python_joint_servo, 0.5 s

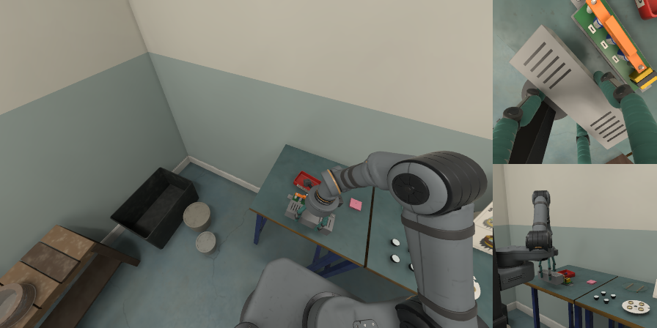R joints 57 -102 38 116 -8 31 128, 384 110 71, 0 0 -100, 100 0 0, 81. Torso joints 777. Camera 7 205 805, 55 30 -78, 48 -88 0
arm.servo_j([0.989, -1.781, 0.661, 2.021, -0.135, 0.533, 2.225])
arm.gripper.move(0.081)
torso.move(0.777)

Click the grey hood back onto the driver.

arm.servo_j([0.881, -1.574, 0.596, 1.877, -0.204, 0.783, 2.061])
arm.gripper.move(0.068)
